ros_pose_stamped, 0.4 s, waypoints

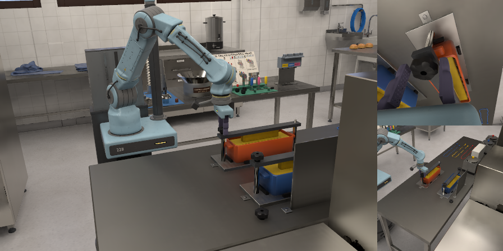R 508 289 136, 0 0 -100, -99 15 0, 47. Base. Camera 1532 -162 533, -90 29 -33, 32 95 -4
pose: {position: {x: 0.5081, y: 0.2886, z: 0.1363}, orientation: {x: -0.654, y: 0.757, z: -0.002, w: 0.000}}
gripper: {position: 0.0475}
base: {forward: 0.0000, left: 0.0000, turn_left: 0.000}

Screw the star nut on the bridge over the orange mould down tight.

pose: {position: {x: 0.5120, y: 0.2783, z: 0.1364}, orientation: {x: -0.819, y: 0.574, z: 0.001, w: -0.002}}
gripper: {position: 0.0074}
